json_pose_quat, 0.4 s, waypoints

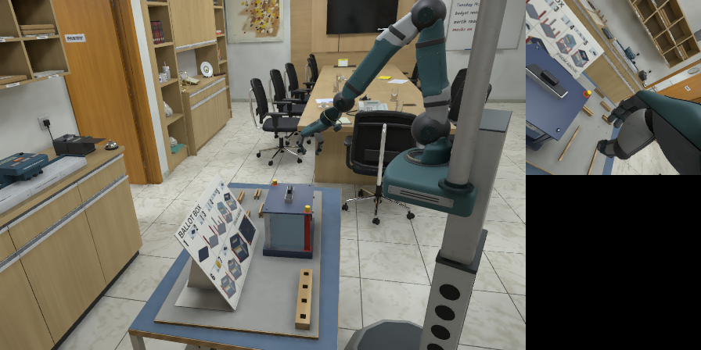R 466 57 324, 8 -15 -99, 94 33 3, 36, tips 15 22 124, 22 72 126, 4 72 125. Base. Camera -161 1187 807, 56 -72 -41, -80 -59 -4
{"arm": {"position": [0.466, 0.057, 0.324], "rotation": [0.076, 0.579, 0.811, -0.037], "gripper": 0.036, "thumb": [0.015, 0.022, 0.124], "index": [0.022, 0.072, 0.126], "middle": [0.004, 0.072, 0.125]}, "base": [0.000, 0.000, 0.000]}

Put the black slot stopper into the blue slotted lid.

{"done": true}
